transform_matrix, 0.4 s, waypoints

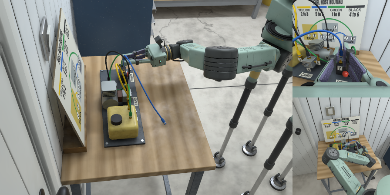R 712 -256 111, 99 -13 -5, -13 -99 3, 9. Base. Camera 1091 602 845, -34 -62 -70, -90 44 5
matrix: 0.052 -0.129 0.990 0.712 0.021 -0.991 -0.130 -0.256 0.998 0.027 -0.049 0.111; gripper: 0.009
base: 0.000 0.000 0.000

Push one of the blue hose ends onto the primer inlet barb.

matrix: 0.032 -0.130 0.991 0.716 0.004 -0.991 -0.131 -0.257 0.999 0.008 -0.032 0.107; gripper: 0.000
